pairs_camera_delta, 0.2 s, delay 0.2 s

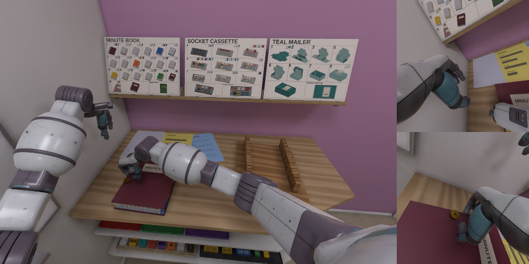R -333 222 889, -6 81 59, -88 -32 35, 16, tips 24 32 133, 26 82 135, 9 54 93. L -421 -6 820, -1 80 61, 25 59 -77, 52, tips 21 -22 153, 30 -94 154, 6 -94 154. Base. Head -26 34. Camera 737, 0 -83 -56

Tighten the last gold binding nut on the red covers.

R: position x=-25 y=+19 z=-26 rotation rx=+0.2 ry=+0.2 rz=-0.1 grip=-1 thumb thumb_x=+0 thumb_y=+0 thumb_z=+0 index index_x=+0 index_y=+1 index_z=-1 middle middle_x=+0 middle_y=+0 middle_z=+0 | L: position x=-3 y=+2 z=+1 rotation rx=-0.1 ry=+0.1 rz=-0.2 grip=+1 thumb thumb_x=+0 thumb_y=+0 thumb_z=+0 middle middle_x=+0 middle_y=+0 middle_z=+0 | base forward=+0 left=+0 turn_left=+0.0
